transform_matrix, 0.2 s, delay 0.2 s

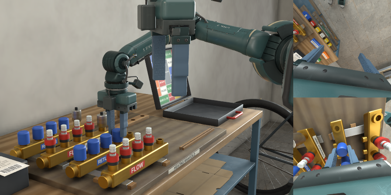R 516 -307 102, 0 0 -100, -71 71 0, 33. L 504 230 362, 0 0 -100, 0 100 0, 110. Base. Camera 660 817 480, -20 -95 -24, -98 20 0
right matrix: -0.706 -0.708 -0.001 0.516 -0.708 0.706 0.000 -0.307 0.001 0.000 -1.000 0.102; gripper: 0.033
left matrix: -1.000 -0.002 0.000 0.504 -0.002 1.000 0.000 0.230 0.000 0.000 -1.000 0.362; gripper: 0.110
base: 0.000 0.000 0.000

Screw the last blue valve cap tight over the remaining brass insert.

right matrix: -0.683 -0.730 0.005 0.516 -0.730 0.683 -0.006 -0.307 0.001 -0.008 -1.000 0.104; gripper: 0.048
left matrix: -1.000 -0.002 0.001 0.504 -0.002 1.000 0.000 0.230 -0.001 0.000 -1.000 0.362
